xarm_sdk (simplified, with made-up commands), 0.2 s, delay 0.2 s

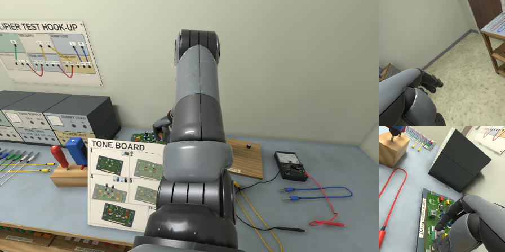R 275 -708 75, 5 1 -100, 97 -25 4, 2, tips 16 33 123, 25 59 125, 6 45 64, -14 43 57. L 556 242 384, 0 0 -100, -100 0 0, 96, tips 17 13 122, 29 -106 123, 6 -107 125, -18 -107 121. Base. Head -83 35. Camera 61 -87 608, 10 -81 -58, -99 -12 0
right.set_servo_cartesian([275.1, -707.6, 75.5, 177.6, -1.3, 75.4])
right.set_gripper_position(22)
right.move_thumb(15.6, 33.2, 123.1)
right.move_index(24.6, 59.3, 124.7)
right.move_middle(5.6, 45.0, 63.7)
right.move_ring(-13.5, 42.6, 56.5)
left.set_servo_cartesian([556.1, 241.7, 383.7, 180.0, 0.0, -90.0])
left.set_gripper_position(850)
left.move_thumb(16.9, 12.7, 121.9)
left.move_index(29.1, -106.0, 123.5)
left.move_middle(5.6, -106.9, 124.6)
left.move_ring(-18.0, -107.0, 121.0)
base.move(0.0, 0.0, 0.0)
head.move(-83.1, 35.5)

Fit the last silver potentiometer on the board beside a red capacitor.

right.set_servo_cartesian([371.7, -705.3, 74.3, 177.3, -1.1, 79.0])
right.set_gripper_position(0)
right.move_thumb(19.9, 46.3, 119.6)
right.move_index(23.6, 46.3, 119.7)
right.move_middle(5.6, 44.6, 64.0)
right.move_ring(-13.4, 42.6, 56.4)
left.set_servo_cartesian([556.0, 241.7, 383.7, 180.0, 0.0, -90.0])
head.move(-82.9, 35.5)
